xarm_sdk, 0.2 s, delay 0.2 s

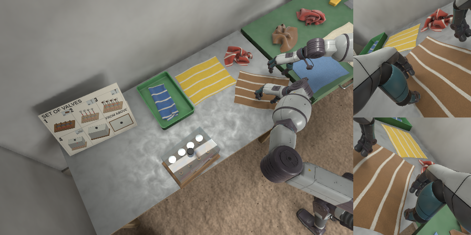R 904 -89 55, 1 0 -100, 82 57 1, 50, tips 21 23 153, 30 93 155, 6 93 155. L 808 98 55, 2 -1 -100, -92 -38 -2, 49, tips 21 -23 153, 30 -93 154, 6 -93 154. Base. Camera 526 850 1268, 37 -20 -91, -58 -81 -6
right.set_servo_cartesian([904.0, -89.4, 54.9, 179.4, 0.3, 124.5])
right.set_gripper_position(356)
right.move_thumb(20.9, 22.8, 153.3)
right.move_index(29.9, 93.0, 154.9)
right.move_middle(6.0, 93.1, 154.6)
left.set_servo_cartesian([808.1, 97.9, 55.0, -179.1, -0.8, -67.6])
left.set_gripper_position(352)
left.move_thumb(21.1, -23.2, 153.1)
left.move_index(29.9, -92.9, 154.3)
left.move_middle(5.8, -92.9, 154.3)
base.move(0.0, 0.0, 0.0)

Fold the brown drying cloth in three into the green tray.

right.set_servo_cartesian([905.1, -71.5, 48.1, 180.2, -0.1, 132.5])
right.set_gripper_position(359)
right.move_thumb(21.1, 22.5, 153.3)
right.move_index(29.9, 93.1, 154.9)
right.move_middle(6.0, 93.6, 154.5)
left.set_servo_cartesian([784.9, 89.7, 49.5, -180.2, -0.4, -58.9])
left.set_gripper_position(354)
left.move_thumb(21.3, -23.2, 153.1)
left.move_index(29.9, -92.5, 154.2)
base.move(0.1, -0.2, 0.0)
